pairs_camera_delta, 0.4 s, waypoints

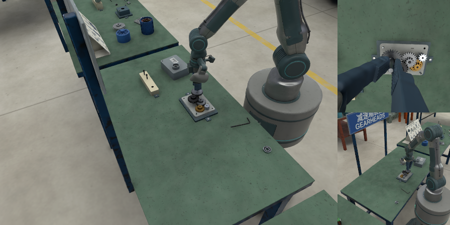R 137 -122 1226, 7 70 71, 17 70 -70, 11. Base. Camera 1717, -6 -70 -72

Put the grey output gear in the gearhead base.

position x=+1 y=+2 z=+3 grip=+10 | base forward=+0 left=+0 turn_left=+0.0
